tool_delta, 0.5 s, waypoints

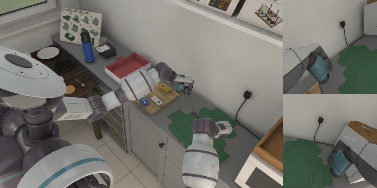R 393 1003 720, 11 97 20, 95 -16 26, 0, tips 30 55 100, 26 60 154, 8 54 93. L 278 1012 1047, 22 97 -10, -90 17 -39, 0, tips 30 -55 100, 26 -60 154, 8 -54 93. Base. Camera 1958, -1 69 72, 100 1 0

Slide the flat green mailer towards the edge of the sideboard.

R471573577499502499500t500500500i500500500m500500500 L489510559501500498500t500500500i500501500m501500500 B500500500
